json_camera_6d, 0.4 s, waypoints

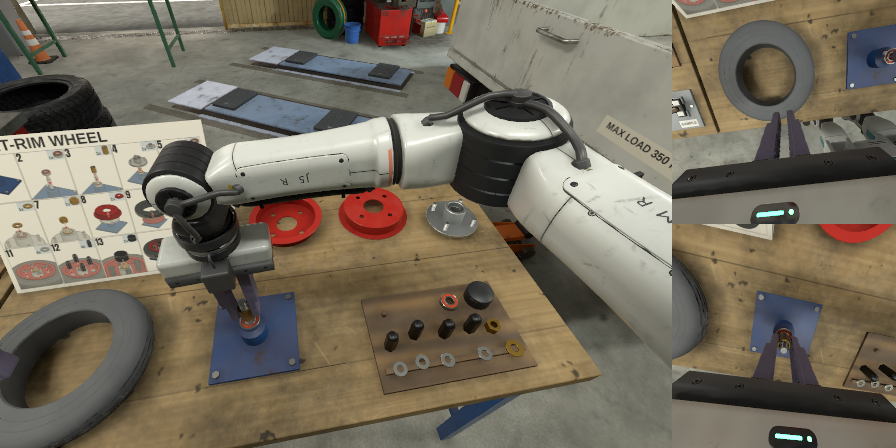R -147 136 481, 0 69 72, 98 -16 15, 21. L -397 165 343, 0 69 72, 99 -12 11, 12. Base. Camera 1360, 0 -69 -72
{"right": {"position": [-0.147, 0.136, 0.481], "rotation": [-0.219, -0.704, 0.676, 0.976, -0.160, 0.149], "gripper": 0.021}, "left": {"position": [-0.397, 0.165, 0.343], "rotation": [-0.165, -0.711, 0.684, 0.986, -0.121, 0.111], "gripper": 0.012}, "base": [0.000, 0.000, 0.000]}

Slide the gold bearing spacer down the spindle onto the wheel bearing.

{"right": {"position": [-0.147, 0.145, 0.491], "rotation": [-0.220, -0.702, 0.678, 0.975, -0.161, 0.151], "gripper": 0.010}, "left": {"position": [-0.397, 0.165, 0.343], "rotation": [-0.166, -0.714, 0.680, 0.986, -0.120, 0.114], "gripper": 0.012}, "base": [0.000, 0.000, 0.000]}
